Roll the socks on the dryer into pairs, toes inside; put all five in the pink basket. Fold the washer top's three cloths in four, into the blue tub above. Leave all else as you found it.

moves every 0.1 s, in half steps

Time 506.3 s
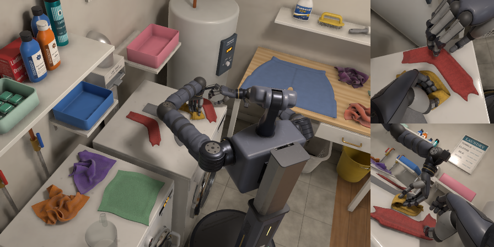C545 R560830626428570504431428504042t515519624i521576625m504575625r487576622l472577609e672819577 L538836605507591458514457411018t515470624i521437626m504437626r488436622l473434609e493773537

L500498498531500506500
L500496498531500506500
L500496498526500504500
L500498498520500503500
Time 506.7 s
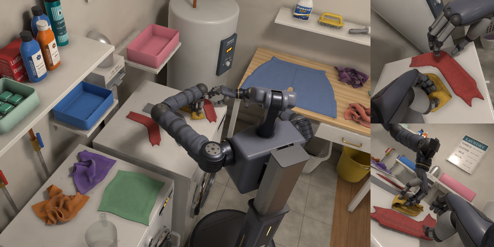C545 R560829626428570504431428503042t515519624i521576625m504575625r487576622l472577609e673820577 L538836606503598479516479403019t515470624i521436626m504437626r488436622l472433609e487772532

L500500498
hold
hold
hold
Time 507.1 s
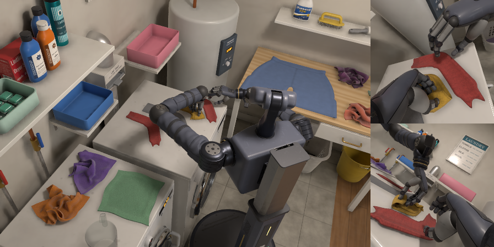C545 R560830626428570504431428504042t515519624i521576625m504575625r487576622l472577609e673820577 L538836606503599483516483403019t515470624i521436626m504437626r488436622l472433609e486772531

hold
hold
L500498498506500502500
L500494496514500501500
L499492492518500503500
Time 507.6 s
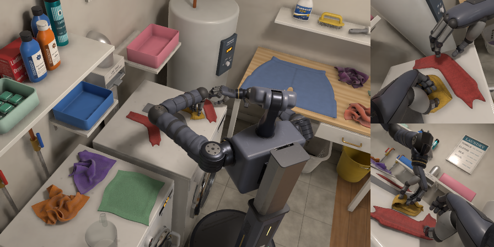C545 R560830627428570504431428504042t515519624i521576625m504575625r487576622l472577609e673820577 L538835605502600490516490402019t515470624i521436626m504437626r487436622l472433609e484772529

L499492490520500503500
L499492492516500503500
L499492492512500501500
L501494490504500500500
